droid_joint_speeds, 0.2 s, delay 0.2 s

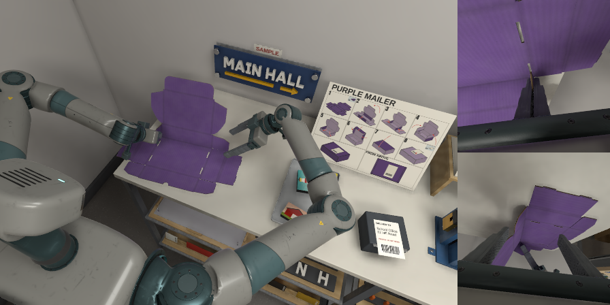R joints 73 43 -66 86 116 -77 -60, 644 -138 94, -11 71 -69, -99 -15 1, 105. L joints 100 39 -115 129 43 -76 104, 626 175 36, 65 2 -76, -4 100 -1, 2. Torso joints 646. Base. Camera -5 -351 924, 58 20 -79, 33 -94 1

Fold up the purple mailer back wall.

[-0.19, -0.20, -0.09, 0.09, -0.10, 0.34, 0.03, 0.18, 0.01, 0.00, 0.00, 0.00, 0.01, 0.00, -0.01, 1.00, -0.006, 0.000, 0.000, 0.00]
